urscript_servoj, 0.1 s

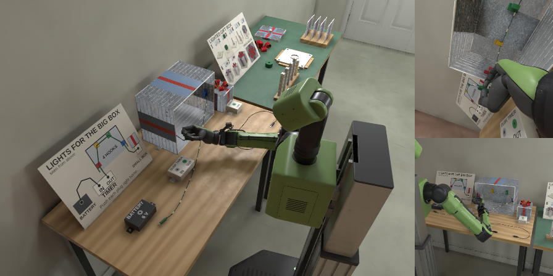R joints -11 44 102 18 146, 522 -285 138, 50 82 28, 86 -51 -5, 0, tips 17 35 106, 19 55 109, 7 45 63, -10 43 55. Torso joints 610. Base. Camera 125 718 1133, 20 -70 -68, -96 -28 -1
servoj([-0.1861, 0.7696, 1.7725, 0.3215, 2.5561])
rq_move(255)
set_thumb([0.017, 0.035, 0.106])
set_index([0.019, 0.055, 0.109])
set_middle([0.007, 0.045, 0.063])
set_ring([-0.010, 0.043, 0.055])
set_torso([0.610])
set_base([0.000, 0.000, 0.0000])

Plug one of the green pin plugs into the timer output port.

servoj([-0.2430, 0.8371, 1.8284, 0.3270, 2.3762])
set_thumb([0.020, 0.054, 0.095])
set_index([0.024, 0.035, 0.092])
set_ring([-0.010, 0.043, 0.056])
set_base([0.000, 0.000, 0.0001])
